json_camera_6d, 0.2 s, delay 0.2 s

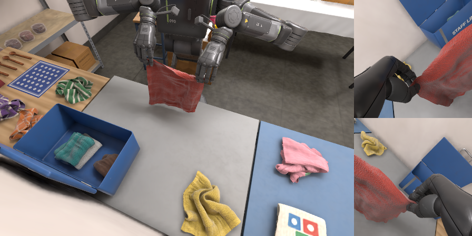R -111 -235 691, -3 68 74, -18 72 -67, 0, tips 14 40 125, 21 53 126, 3 50 126, -12 47 122, -27 49 110. L 98 -161 664, -9 67 74, 50 -61 61, 1, tips 19 -43 122, 20 -61 126, 4 -57 125, -12 -52 121, -28 -55 109. Base. Camera 1514, 0 -54 -84
{"right": {"position": [-0.111, -0.235, 0.691], "rotation": [0.984, 0.146, -0.100, -0.175, 0.721, -0.671], "gripper": 0.000, "thumb": [0.014, 0.040, 0.125], "index": [0.021, 0.053, 0.126], "middle": [0.003, 0.050, 0.126], "ring": [-0.012, 0.047, 0.122], "little": [-0.027, 0.049, 0.110]}, "left": {"position": [0.098, -0.161, 0.664], "rotation": [-0.864, -0.420, 0.278, 0.497, -0.615, 0.613], "gripper": 0.001, "thumb": [0.019, -0.043, 0.122], "index": [0.020, -0.061, 0.126], "middle": [0.004, -0.057, 0.125], "ring": [-0.012, -0.052, 0.121], "little": [-0.028, -0.055, 0.109]}, "base": [0.000, 0.000, 0.000]}

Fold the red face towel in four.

{"right": {"position": [-0.114, -0.217, 0.705], "rotation": [0.984, 0.146, -0.100, -0.175, 0.722, -0.670], "gripper": 0.000, "thumb": [0.018, 0.066, 0.115], "index": [0.020, 0.038, 0.120], "middle": [0.004, 0.042, 0.122], "ring": [-0.012, 0.047, 0.122], "little": [-0.027, 0.049, 0.110]}, "left": {"position": [0.096, -0.140, 0.683], "rotation": [-0.864, -0.420, 0.278, 0.496, -0.615, 0.613], "gripper": 0.000, "thumb": [0.017, -0.055, 0.117], "index": [0.020, -0.048, 0.122], "middle": [0.004, -0.053, 0.123], "ring": [-0.012, -0.052, 0.121], "little": [-0.028, -0.054, 0.109]}, "base": [0.000, 0.000, 0.000]}
